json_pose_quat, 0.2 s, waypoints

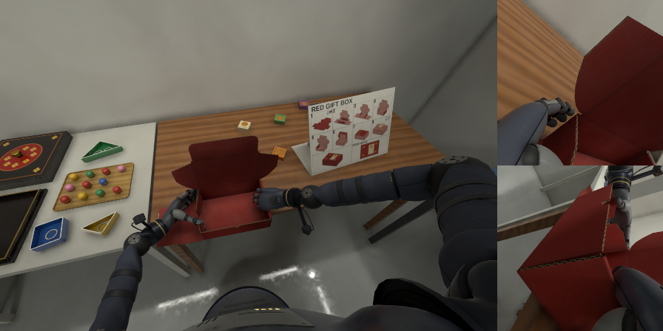R 471 -119 803, 54 11 -84, -5 99 10, 5, tips 11 35 123, 21 54 125, 3 55 126, -13 57 122, -28 59 109. L 470 110 852, 9 -99 -14, -98 -11 15, 96, tips 16 26 116, 21 -118 117, 4 -119 118, -13 -119 114, -28 -116 93. Base. Head -9 52. Camera 125 -11 1486, 61 -9 -78, -15 -99 0
{"right": {"position": [0.471, -0.119, 0.803], "rotation": [0.281, -0.012, 0.958, 0.056], "gripper": 0.005, "thumb": [0.011, 0.035, 0.123], "index": [0.021, 0.054, 0.125], "middle": [0.003, 0.055, 0.126], "ring": [-0.013, 0.057, 0.122], "little": [-0.028, 0.059, 0.109]}, "left": {"position": [0.470, 0.110, 0.852], "rotation": [0.478, 0.594, -0.467, 0.448], "gripper": 0.096, "thumb": [0.016, 0.026, 0.116], "index": [0.021, -0.118, 0.117], "middle": [0.004, -0.119, 0.118], "ring": [-0.013, -0.119, 0.114], "little": [-0.028, -0.116, 0.093]}, "base": [0.000, 0.000, 0.000], "head": [-0.150, 0.901]}

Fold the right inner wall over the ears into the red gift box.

{"right": {"position": [0.470, -0.119, 0.805], "rotation": [0.284, -0.012, 0.957, 0.059], "gripper": 0.007, "thumb": [0.010, 0.033, 0.123], "index": [0.020, 0.056, 0.125], "middle": [0.003, 0.057, 0.126], "ring": [-0.013, 0.060, 0.122], "little": [-0.029, 0.062, 0.109]}, "left": {"position": [0.469, 0.110, 0.852], "rotation": [0.477, 0.593, -0.468, 0.449], "thumb": [0.013, 0.025, 0.115], "ring": [-0.012, -0.119, 0.114], "little": [-0.028, -0.116, 0.094]}, "head": [-0.147, 0.901]}
